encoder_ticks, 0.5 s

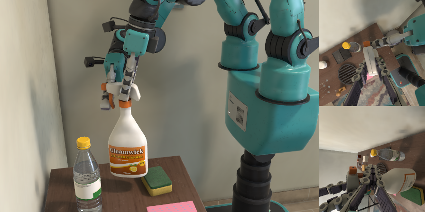R joints -27 44 138 56 51 23, 606 283 262, 27 86 -43, -13 -41 -90, 0. L joints 19 16 118 9 78 -37, 554 302 303, 24 -7 -97, -29 -96 0, 23. Torso joints 213. Camera 631 1130 616, -18 -90 -39, -98 19 0
1741,2550,3620,2682,2625,2308,0,2264,2230,3392,2155,2939,1631,23,213

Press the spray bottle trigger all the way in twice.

1829,2457,3605,2720,2703,2245,0,2353,2246,3388,2176,2947,1543,0,213
